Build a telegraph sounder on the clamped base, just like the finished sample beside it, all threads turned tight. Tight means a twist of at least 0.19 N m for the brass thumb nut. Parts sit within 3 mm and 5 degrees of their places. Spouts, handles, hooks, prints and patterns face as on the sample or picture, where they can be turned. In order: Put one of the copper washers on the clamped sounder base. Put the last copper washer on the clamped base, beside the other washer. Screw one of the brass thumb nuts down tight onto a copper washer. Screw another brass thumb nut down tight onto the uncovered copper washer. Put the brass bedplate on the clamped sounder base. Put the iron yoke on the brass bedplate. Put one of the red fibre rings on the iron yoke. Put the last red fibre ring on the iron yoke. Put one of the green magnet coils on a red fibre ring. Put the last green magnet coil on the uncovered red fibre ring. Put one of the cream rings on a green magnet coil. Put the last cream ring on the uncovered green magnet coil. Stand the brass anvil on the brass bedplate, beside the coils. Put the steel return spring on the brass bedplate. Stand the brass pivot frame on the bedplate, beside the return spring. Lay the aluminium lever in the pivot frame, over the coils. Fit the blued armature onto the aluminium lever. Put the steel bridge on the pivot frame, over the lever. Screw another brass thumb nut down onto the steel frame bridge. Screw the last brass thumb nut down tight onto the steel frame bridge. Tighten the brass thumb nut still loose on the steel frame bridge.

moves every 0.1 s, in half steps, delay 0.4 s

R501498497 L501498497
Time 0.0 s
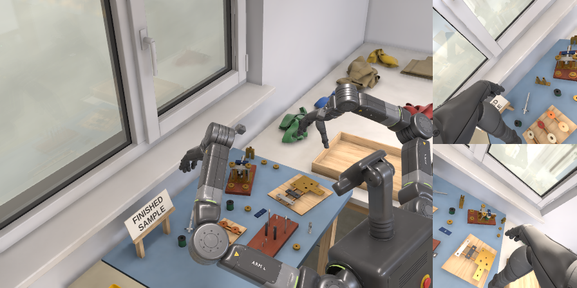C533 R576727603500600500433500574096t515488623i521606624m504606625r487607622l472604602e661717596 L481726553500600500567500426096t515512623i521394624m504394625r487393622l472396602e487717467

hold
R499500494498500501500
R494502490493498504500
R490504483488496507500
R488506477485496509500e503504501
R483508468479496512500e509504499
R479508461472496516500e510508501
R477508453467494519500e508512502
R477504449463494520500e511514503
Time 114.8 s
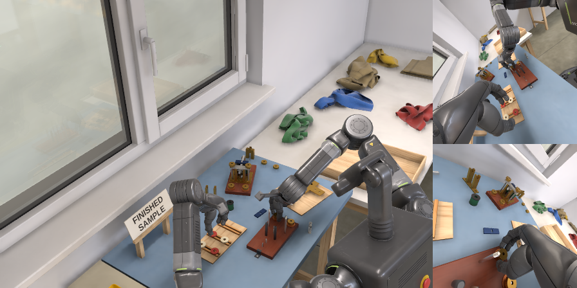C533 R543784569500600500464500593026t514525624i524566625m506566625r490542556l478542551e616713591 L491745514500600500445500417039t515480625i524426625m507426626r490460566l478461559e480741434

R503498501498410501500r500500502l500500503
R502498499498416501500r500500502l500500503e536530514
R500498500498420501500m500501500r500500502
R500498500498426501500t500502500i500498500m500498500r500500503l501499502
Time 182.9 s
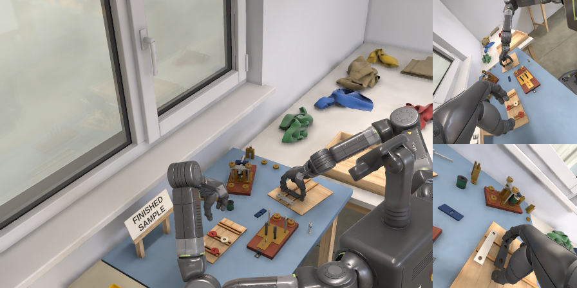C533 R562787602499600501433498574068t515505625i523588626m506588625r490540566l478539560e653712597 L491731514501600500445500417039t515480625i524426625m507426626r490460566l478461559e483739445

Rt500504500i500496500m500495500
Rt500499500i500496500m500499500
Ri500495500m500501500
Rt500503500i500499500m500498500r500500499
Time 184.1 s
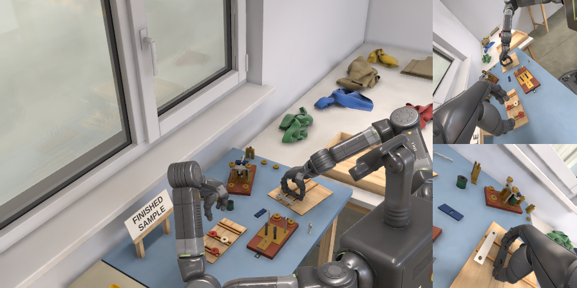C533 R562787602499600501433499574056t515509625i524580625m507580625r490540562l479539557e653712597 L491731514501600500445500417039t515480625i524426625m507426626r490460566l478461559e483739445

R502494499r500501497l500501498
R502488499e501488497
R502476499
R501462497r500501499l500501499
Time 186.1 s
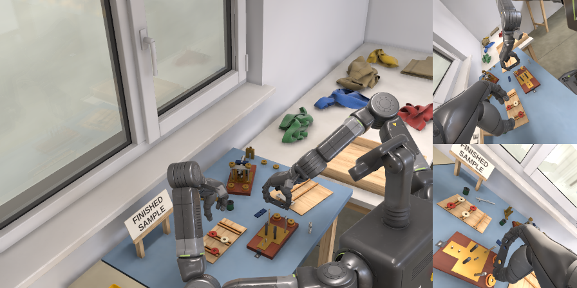C533 R539760554499600501420498560055t515509625i523580625m507579625r490542556l478542551e623690583 L490731514501600500445500417039t515480625i524426625m507426626r490460566l478461559e483739445

R502548496
R504534500
R502516499
hold
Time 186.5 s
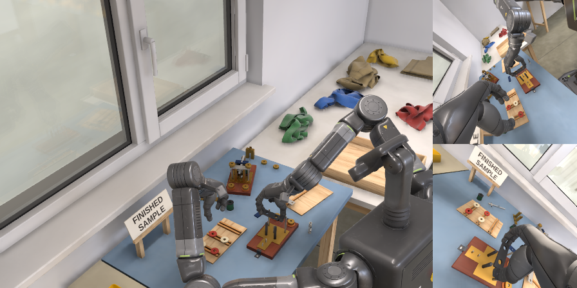C533 R535766545499600500418499558055t515509625i523580625m507579625r490542556l478542551e613692580 L490731514501600500445500417039t515480625i524426625m507426626r490460566l478461559e483739445

hold
R503498501
hold
hold
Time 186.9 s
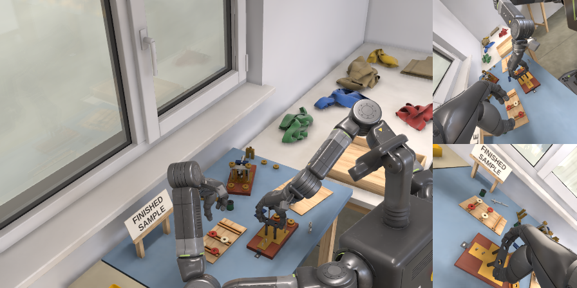C533 R535771545499600500418499558055t515509625i523580625m507579625r490542556l478542551e611694581 L490731514501600500445500417039t515480625i524426625m507426626r490460566l478461559e483739445

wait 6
R503500501502498499500
R501504502501498497500
R501508502501498497500
R501512502
R503516501
R503520501e492504498
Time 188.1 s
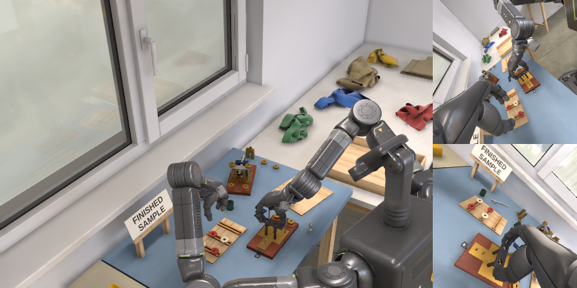C533 R535771545499600501418499557055t515509625i523580625m507579625r490542556l478542551e611695581 L490731514501600500445500417039t515480625i524426625m507426626r490460566l478461559e483739445

R503530498e487510498
R502534499
R503534498
R503526501
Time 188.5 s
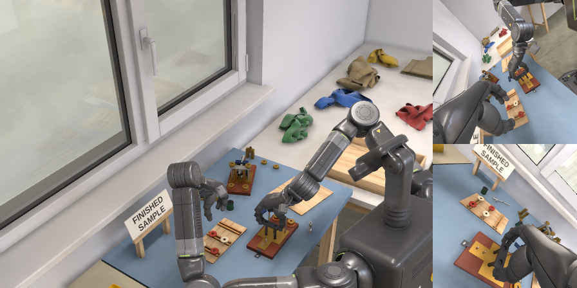C533 R535775546500600501417500556055t515509625i523580625m507579625r490542556l478542551e610696581 L490731514501600500445500417039t515480625i524426625m507426626r490460566l478461559e483739445

R504518500
R503512501
hold
hold
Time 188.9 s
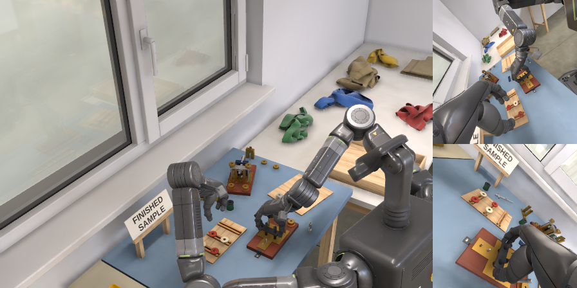C533 R535782546500600501417500556055t515509625i523580625m507579625r490542556l478542551e607700582 L490731514501600500445500417039t515480625i524426625m507426626r490460566l478461559e483739445

hold
Rt501512499i500495499m499494499r500501500
Rt500504500i500498500m500498500
Rt500499500i500501500m500501500r500499500
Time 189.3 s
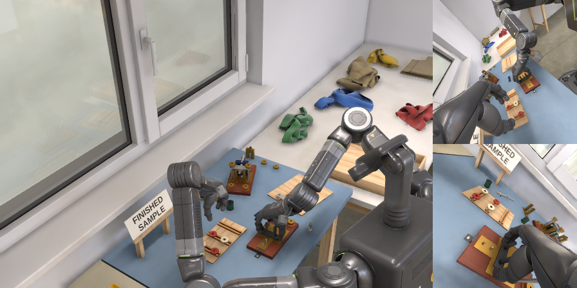C533 R535784546500600501417500556055t515509625i523580625m507579625r490542556l478542551e607701582 L490731514501600500445500417039t515480625i524426625m507426626r490460566l478461559e483739445

Rt500499500i500501500m500501500r500499500
Rt500498500i500502500m500502500
Rt500498500i500503500m500502500
Rt500495500i500507500m500507500r500500501l500499501
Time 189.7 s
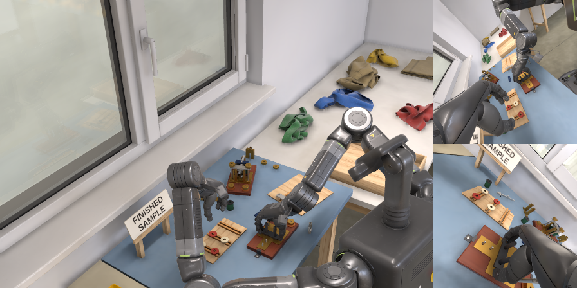C533 R535784546500600501417500556057t515508625i523581625m506580625r490542556l478542551e607701582 L490731514501600500445500417039t515480625i524426625m507426626r490460566l478461559e483739445

Rt500497500r500499504
Rt500499500m500505500r500499507l500499504
Rt500501500r500499506l501497504
Rr500500504l501498505
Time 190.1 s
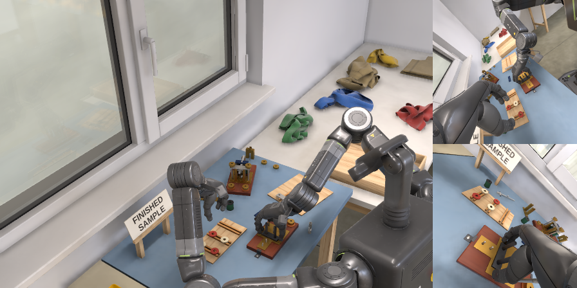C533 R535784546500600501417500556064t515505625i524585625m506584625r490542556l478542551e607701582 L490731514501600500445500417039t515480625i524426625m507426626r490460566l478461559e483739445

Rr500500502l501499504
Rr500500502
Rr500500502
Rl500500501
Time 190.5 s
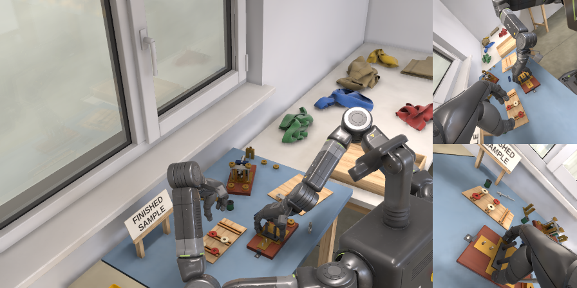C533 R535784546500600501417500556069t515504625i524588625m506589625r490540563l478539556e607701582 L490731514501600500445500417039t515480625i524426625m507426626r490460566l478461559e483739445

L503498501t500498500i500501500m500501500
R502490499 L504506502t500499500m500502500
R502480499 L504516507i500501500e500500488
R503464501 L501536513501498502500e500506477
R504448500 L499554517e503520477
R507428503500498500500 L500576523502498499500e504538484
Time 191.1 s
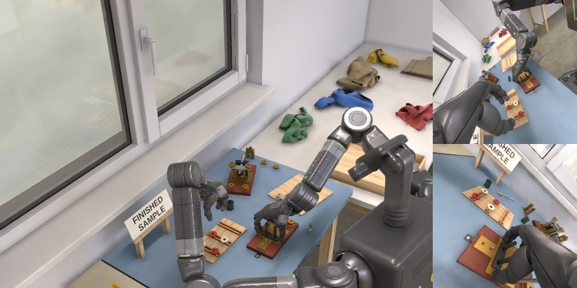C533 R535784546500600501417500556069t515505625i524588625m506589625r490540566l478539559e607701582 L490731514501600500445501417037t515479625i524427625m507427626r490460566l478461559e483739445

R513414511500492500500 L500588531502496499500e506544487
R534426533500482500500 L499598533e509548488
R552440553500472500500 L497600534503496501500
R566460563500466500500 L500600535
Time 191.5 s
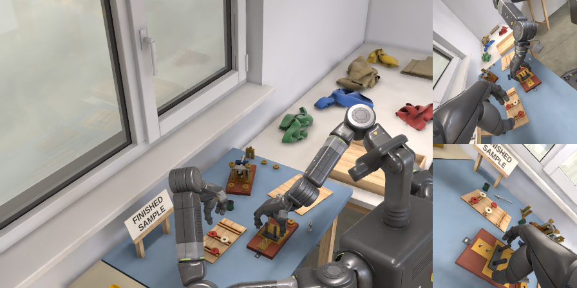C533 R535776546500600501417500556069t515505625i524588625m506589625r490540566l478539559e611695581 L490740517500600501446501416037t515479625i524427625m507428626r490460566l478461559e483743441

R567470565500462500500 L499596533503496501500e514552503
R567474565499462498500 L498580529
R567476565499462498500e617536521 L499566522
R567474565500462500500e609538512 L501544513500498500500
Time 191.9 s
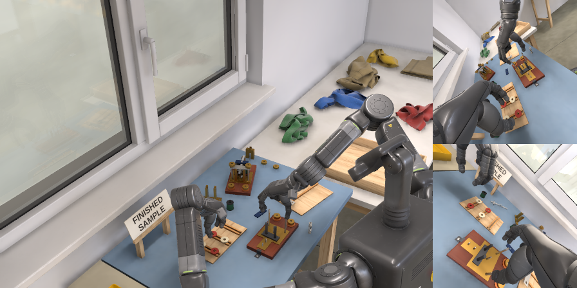C533 R542762554500600501410499544069t515505625i524588625m506589625r490540566l478539559e631693588 L489761524501600502448502415037t515479625i524427625m507428626r490460566l478461559e485753439

R567474565500462500500e599544506 L501526506
R567474565500462500500e587548502 L502508503
R567476565500462500500e575546497
R567476565502462499500
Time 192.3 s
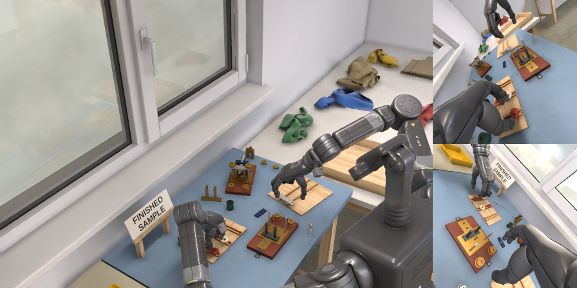C533 R556757567500600500402500518069t515505625i524588625m506589625r490540566l478539559e656700593 L488778530501600502449502414037t515479625i524427625m507428626r490460566l478461559e488760440

R564476564502462499500
R564476564501462497500
R561478559499464498500
R554480552500468500500
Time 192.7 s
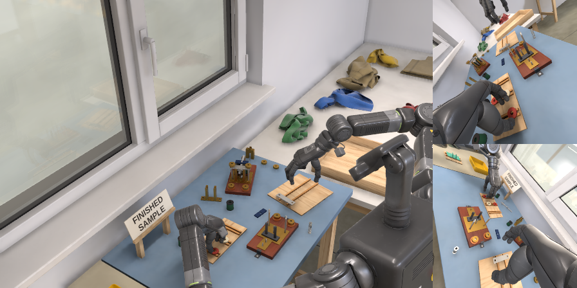C533 R570751581499600500400499491069t515505625i524588625m506589625r490540566l478539559e673710593 L489780531501600502450502414037t515479625i524427625m507428626r490460566l478461559e488761440

R542482540500474500500e510502497
R530486527502482499500
R516492516502490499500
R509496507
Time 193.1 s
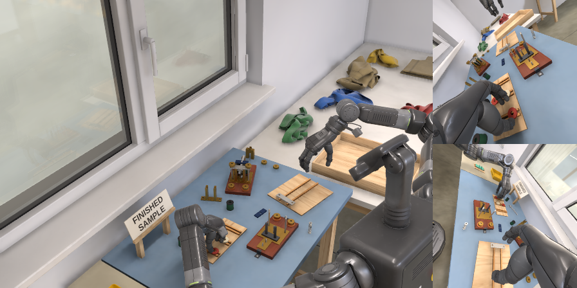C533 R583747595499600500406499466069t515505625i524588625m506589625r490540566l478539559e679715592 L489780531501600502450502414037t515479625i524427625m507428626r490460566l478461559e488761440

hold
hold
hold
hold
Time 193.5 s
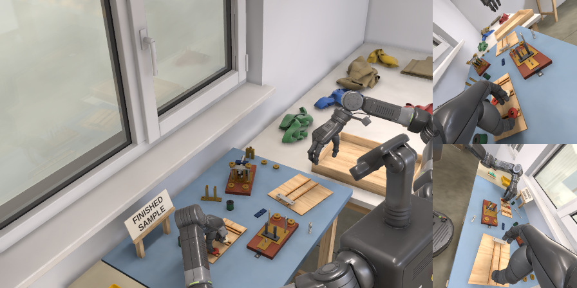C533 R588745600499600500411499455069t515505625i524588625m506589625r490540566l478539559e680715591 L489780531501600502450502414037t515479625i524427625m507428626r490460566l478461559e488761440

hold
hold
hold
L499498498
R498498497 L498498497
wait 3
L499506498502500499500
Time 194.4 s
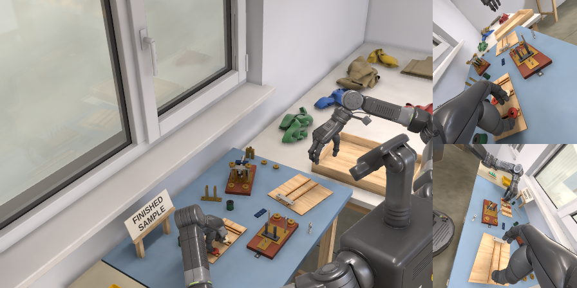C533 R588745600500600500411500455069t515505625i524588625m506589625r490540566l478539559e680715591 L488780531501600502450502414037t515479625i524427625m507428626r490460566l478461559e488761440

L498516497
L498524497
L499528498
L499524498
L500518500
